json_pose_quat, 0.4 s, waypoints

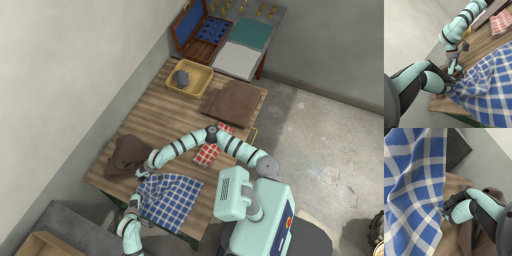R 693 14 811, 0 0 -100, 81 58 0, 0, tips 13 38 101, 20 48 104, 4 46 102. L 612 135 932, 17 -27 -95, -50 81 -32, 0, tips 12 -34 105, 18 -38 104, 4 -39 105. Base. Camera 196 309 2148, 26 -43 -86, -89 -45 -5
{"right": {"position": [0.693, 0.014, 0.811], "rotation": [0.002, -0.458, -0.889, -0.001], "gripper": 0.000, "thumb": [0.013, 0.038, 0.101], "index": [0.020, 0.048, 0.104], "middle": [0.004, 0.046, 0.102]}, "left": {"position": [0.612, 0.135, 0.932], "rotation": [0.043, -0.271, 0.949, -0.154], "gripper": 0.000, "thumb": [0.012, -0.034, 0.105], "index": [0.018, -0.038, 0.104], "middle": [0.004, -0.039, 0.105]}, "base": [0.000, 0.000, 0.000]}

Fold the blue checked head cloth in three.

{"right": {"position": [0.692, 0.014, 0.806], "rotation": [0.004, -0.457, -0.889, 0.002], "thumb": [0.016, 0.059, 0.090], "index": [0.017, 0.031, 0.097], "middle": [0.004, 0.039, 0.101]}, "left": {"position": [0.613, 0.135, 0.932], "rotation": [0.044, -0.271, 0.949, -0.153], "thumb": [0.017, -0.068, 0.085], "index": [0.014, -0.018, 0.091], "middle": [0.005, -0.027, 0.098]}}
